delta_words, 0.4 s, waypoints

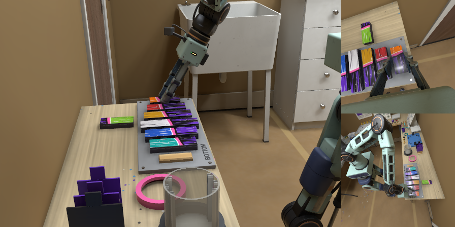R -28 417 1068, -51 86 -6, -10 1 100, 39. Base. Camera 457, -1 41 91, 100 4 0

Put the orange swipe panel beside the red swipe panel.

R down 4 tipaway 0 close 39 B500500500
